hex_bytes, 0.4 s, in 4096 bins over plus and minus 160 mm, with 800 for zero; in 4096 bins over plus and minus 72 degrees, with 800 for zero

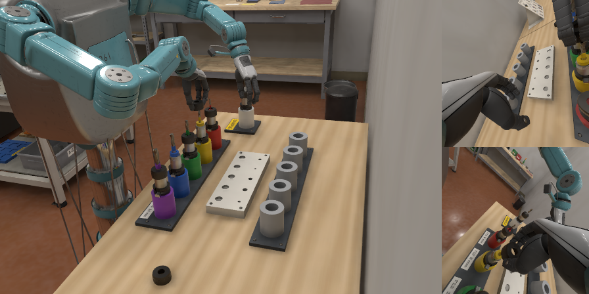R -106 479 1196, 0 100 -1, 48 1 88, 33, tips 16 22 124, 24 70 126, 5 71 125. L 54 509 1293, 0 100 0, -44 0 90, 50, tips 15 -14 124, 24 -79 125, 6 -79 125. Base. Camera 702, -3 47 88, 100 6 0

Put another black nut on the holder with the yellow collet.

81B88C812800800800D028008008008008008008008008008088008018008008007A7800800800800800800800800800800800800
